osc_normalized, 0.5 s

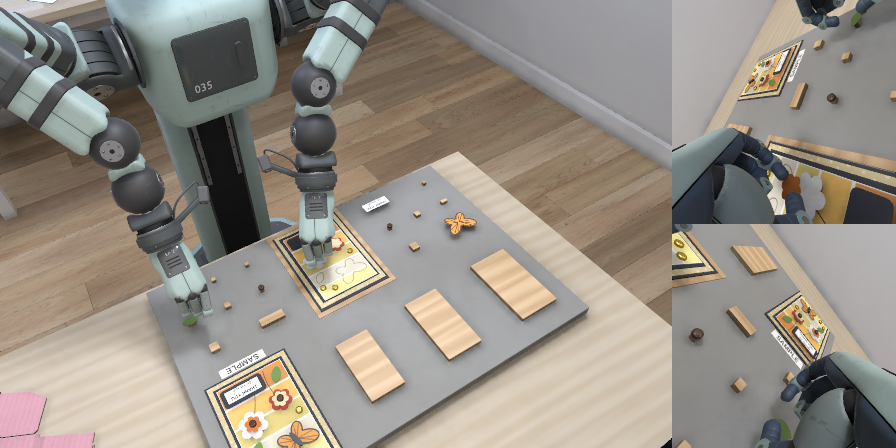R 479 -210 845, 0 1 -100, 100 0 0, 12, tips 14 21 90, 14 56 92, 5 37 62, -8 34 55. L 484 -14 842, -1 1 -100, -87 49 1, 8, tips 14 -24 90, 15 -52 91, 6 -37 57, -8 -35 51. Base. Camera 1006 -243 1516, -61 32 -73, 51 86 -5

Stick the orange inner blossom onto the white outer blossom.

[0.033, -0.159, -0.002, -0.004, 0.003, -0.008, 0.72, -0.002, 0.008, 0.001, 0.000, 0.003, -0.004, 0.000, 0.000, 0.000, 0.000, 0.004, 0.001, 0.000, 0.000, 0.000, 0.000, 0.000, 0.000, 0.84, 0.000, 0.000, 0.000, 0.000, 0.000, 0.000, 0.000, 0.000, 0.000, 0.000, 0.000, 0.000, 0.000, 0.000, 0.000]
